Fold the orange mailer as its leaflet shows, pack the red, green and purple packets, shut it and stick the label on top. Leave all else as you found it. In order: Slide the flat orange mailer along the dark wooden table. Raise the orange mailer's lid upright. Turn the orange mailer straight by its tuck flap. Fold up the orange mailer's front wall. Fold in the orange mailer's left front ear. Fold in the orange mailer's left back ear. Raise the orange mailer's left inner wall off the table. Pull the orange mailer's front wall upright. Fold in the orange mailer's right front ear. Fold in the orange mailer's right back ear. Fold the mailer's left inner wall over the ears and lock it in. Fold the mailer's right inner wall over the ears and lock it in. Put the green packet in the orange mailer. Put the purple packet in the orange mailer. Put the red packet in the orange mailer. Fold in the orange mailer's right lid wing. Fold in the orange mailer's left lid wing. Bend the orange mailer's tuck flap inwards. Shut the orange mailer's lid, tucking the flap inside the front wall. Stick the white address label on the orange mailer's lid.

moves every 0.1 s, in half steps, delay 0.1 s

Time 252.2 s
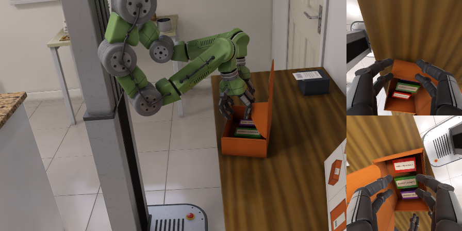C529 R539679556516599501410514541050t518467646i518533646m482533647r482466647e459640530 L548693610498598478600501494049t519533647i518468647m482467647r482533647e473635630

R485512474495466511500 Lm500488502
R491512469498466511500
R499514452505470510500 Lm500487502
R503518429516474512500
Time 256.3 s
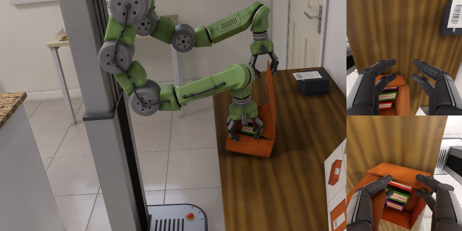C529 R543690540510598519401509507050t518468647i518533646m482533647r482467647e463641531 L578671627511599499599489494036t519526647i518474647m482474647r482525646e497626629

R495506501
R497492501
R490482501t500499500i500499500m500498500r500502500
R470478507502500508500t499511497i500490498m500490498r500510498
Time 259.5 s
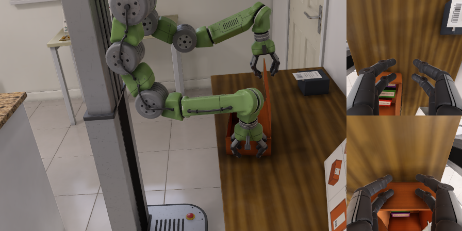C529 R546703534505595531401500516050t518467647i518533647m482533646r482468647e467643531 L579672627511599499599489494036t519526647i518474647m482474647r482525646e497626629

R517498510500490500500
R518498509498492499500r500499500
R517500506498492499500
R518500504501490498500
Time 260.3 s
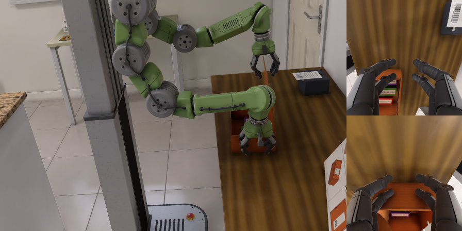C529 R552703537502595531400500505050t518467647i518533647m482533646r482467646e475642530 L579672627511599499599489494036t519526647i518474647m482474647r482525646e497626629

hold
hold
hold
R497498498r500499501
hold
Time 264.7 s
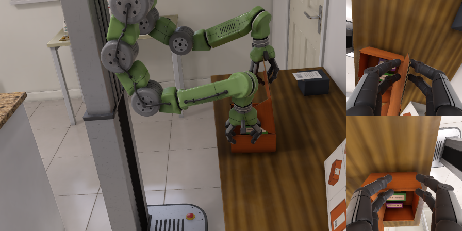C529 R541693541504596529401500512050t518467647i518533647m482533647r482468647e463641531 L574671608510599499598490520017t519517646i518484646m482483646r482516646e495627624

Rm500497501 L493498500497464501500
Rr500495501 L491500499497464501500
L491500499497464501500
L491500499496464500500
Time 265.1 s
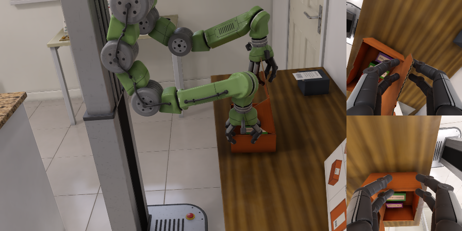C529 R541693541503596529401500512050t518467647i518533647m482533647r482467646e463641531 L572671608510599499588491547021t519519647i518482646m482482647r482518646e494628624

L490500496496464500500t500498500
Rr500495502 L490500496496464502500
L491500495496464502500t500496499
L494498494496464502500
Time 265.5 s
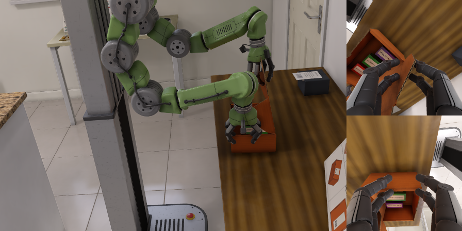C529 R541693541503596529401500512050t518467647i518533647m482533646r482467646e463641531 L570670608510599499573493568022t518521648i518482646m482482647r482518646e492630625

L493498493497464501500t500495498
L494498494497464501500t500494498
L494500494497464501500
Rr500494501 L495500492496464502500t500494498
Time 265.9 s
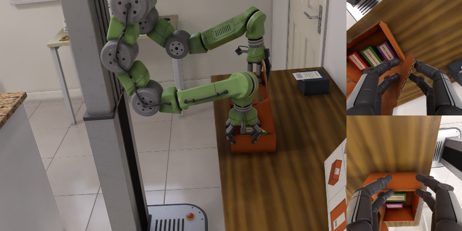C529 R541693541504596529401500512050t518467647i518533647m482533647r482467647e463641531 L569670607511599499553495585021t518520647i518482646m482482647r482518646e491631624

L490500489496464500500
L471504482496470495500
L455508477496480491500
Rr500494502 L464506483
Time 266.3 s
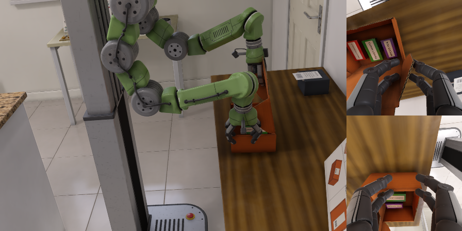C529 R541693540503596529401500512050t518467647i518533647m482533646r482467646e463641531 L565671604513599499533497594020t518518647i518482646m482482647r482518646e485634625

L484504492t500496499
hold
hold
L491502495501502498500t500500499i500497500m500497500r500502500
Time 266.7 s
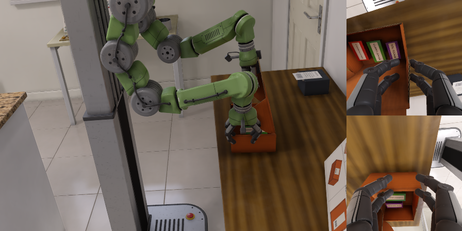C529 R541693541504596529401500512050t518467647i518533647m482533646r482467647e463641531 L562671602515599498531497595018t518516646i518482646m482482647r482518646e483634625

L477504491501504494500t500507499i500491500m500492500r500508500
L470506484500506493500t501512499i500489500m500489500r500511500
L471508478500506493500t501511500r500510500
L479514466501506491500t501508500
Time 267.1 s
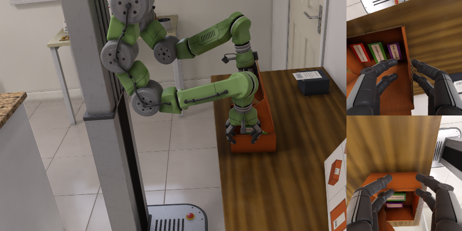C529 R541693541504596529401500512050t518467647i518533647m482533647r482467647e463641531 L557672600519598498533495594037t519527646i518474647m482474647r482529647e477636627

L489522456500506488500t500504500
L504534448499510486500i500503500m500503500r500497499
Rm500498501 L519542446500512481500t499491499i500514497m500514497r500481497
L537540450500512477500t500479495i500528490m500529490r500466491
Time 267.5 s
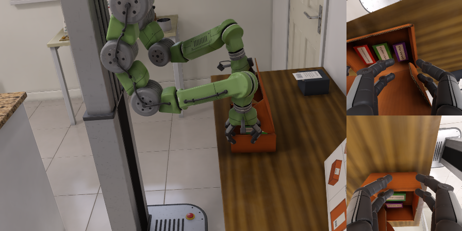C529 R541693541504596529401500512050t518467647i518533647m482533647r482467647e463641531 L555676593526596498537492593045t519532646i518472647m482471647r482539647e474638627

L548530459500512474500t500470489i500538481m500538481r500455482
L552518473498508476500t500506502i500487503m500487503r500504502
Rm500499501 L546510486498504480500r500521507
L529504494r500520507
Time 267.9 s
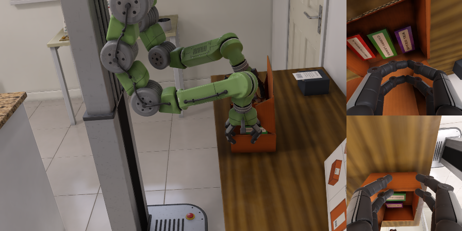C529 R541693541504596529401500512050t518467647i518533647m482533647r482467647e463641531 L565682584543590496541484590011t519517643i518491641m482490642r482513642e475641626

L513502498r500515503
Lr500516503
Lr500517503
L500498507t500497500i500502500m500502500r500510503
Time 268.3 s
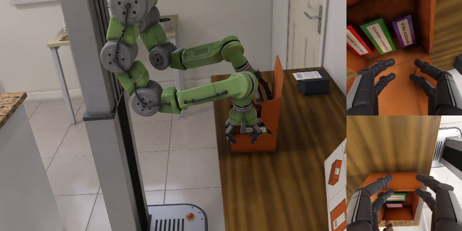C529 R541693541504596529401500512050t518467647i518533647m482533646r482467647e463641531 L567682583546589495541484590041t518529647i518472647m482472647r482521645e475641626

L477490519503500511500t500496499i500506499m500506499r500500501
Rm500500502r500495501 L453482530504502521500t500490497i500515496m500515496r500490497
L444474541506510520500t500499500i500501500m500501500r500503500
Rm500502502 L448472543509518512500t500502501r500507501
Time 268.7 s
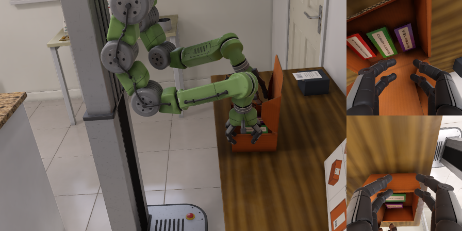C529 R541693541504596529401500512050t518467647i518533647m482531646r482465647e463641531 L561680587538592496544486589026t518522645i518480645m482480645r482518645e472640628

Rr500497501 L462470531511526505500i500493502m500493502r500511503
L476468513514530499500r500508502
Rm500504502r500498501 L486466501515532495500r500505501
Rm500504501r500499500 L490466496515534495500
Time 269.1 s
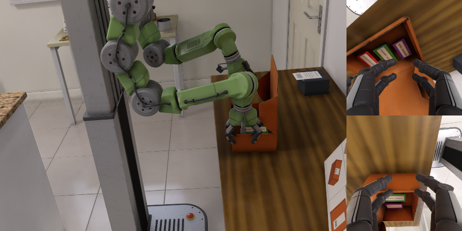C529 R541693541504596529401500512050t518467647i518533647m482530647r482465647e463641531 L554674592535593496558481579035t518526646i518475646m482475646r482527647e468639630

Rm500505501 L493464493512534496500r500501500
Rr500500501 L495462492512534496500
Rm500505502r500500501 L496460488513532494500r500499500
Rm500505502 L497462486513530494500r500497499
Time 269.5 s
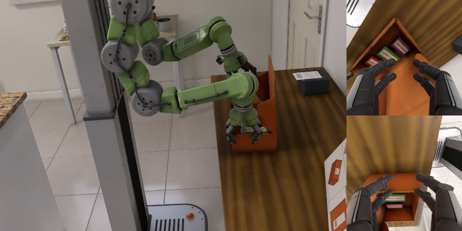C529 R541693541504596529401500512050t518467647i518533647m482532646r482465646e463641531 L552666591539592496576471559035t518526647i518474646m482474647r482530647e468637630

Rm500505502r500500501 L499474490508520498500
L499490497503508499500
Rm500506502
Rr500501501 L500502500r500499500
